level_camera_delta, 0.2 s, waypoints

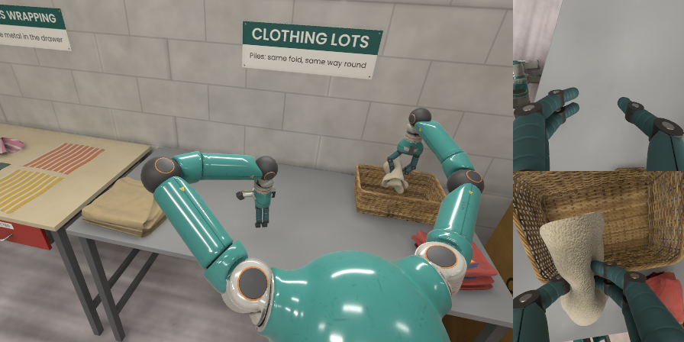R 617 610 1035, 4 100 4, 94 -2 -34, 16, tips 0 -37 145, 12 -4 144, -12 -4 145. L 37 673 810, -4 97 26, -14 -26 96, 53, tips 0 35 146, 12 -35 147, -12 -34 146. Base. Camera 828, 2 52 85, 100 -4 0

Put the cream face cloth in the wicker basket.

R499500499500500500486t500525493i500484491m500485491 L500500500501500500501t500500500i500500500m500500500 B498474514
